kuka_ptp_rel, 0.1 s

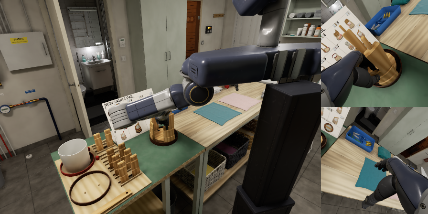R joints 54 66 -65 109 57 -86 23, 500 -200 1232, 0 0 -100, 95 30 0, 96, tips 15 -12 123, 21 106 124, 4 106 125, -13 107 122, -28 104 102. L joints 76 68 -120 106 25 -41 68, 455 244 1018, 3 -15 -99, -100 -5 -2, 0, tips 15 -38 124, 16 -61 125, 7 -45 63, -10 -43 56, -22 -42 51. Torso joints 793. Base. Camera -480 456 1645, 88 -17 -45, -21 -98 -4

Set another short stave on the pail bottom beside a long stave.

L: PTP_REL {A1 -0.12, A2 -0.01, A3 0.07, A4 -0.10, A5 0.06, A6 -0.01, A7 -0.02}
L: GRIP(2.9)
L: SET_thumb({thumb_x 0.0, thumb_y 1.9, thumb_z 0.0})
L: SET_index({index_x 0.0, index_y -1.7, index_z -0.6})
